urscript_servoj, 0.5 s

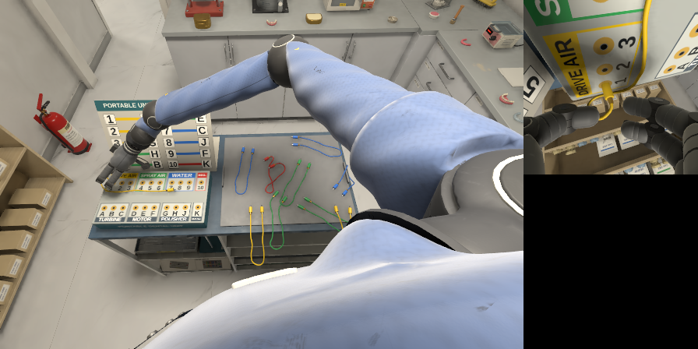R joints 72 14 -106 80 -21 2 4, 797 279 104, 11 73 -67, -85 42 32, 25, tips 0 -25 158, 15 23 160, -15 23 160. Torso joints 919. Base. Head -25 58. Camera 121 -33 899, 47 -22 -85, -43 -90 0
servoj([1.2497, 0.2490, -1.8478, 1.4000, -0.3697, 0.0292, 0.0735])
rq_move(213)
set_thumb([0.000, -0.025, 0.158])
set_index([0.015, 0.023, 0.160])
set_middle([-0.015, 0.023, 0.160])
set_torso([0.919])
set_base([0.000, 0.000, 0.0000])
set_head([-0.4414, 1.0167])

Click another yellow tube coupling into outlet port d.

servoj([1.2848, 0.2849, -1.8494, 1.4578, -0.3806, 0.0260, 0.0983])
rq_move(214)
set_base([0.000, 0.000, 0.0004])
set_head([-0.4394, 1.0165])
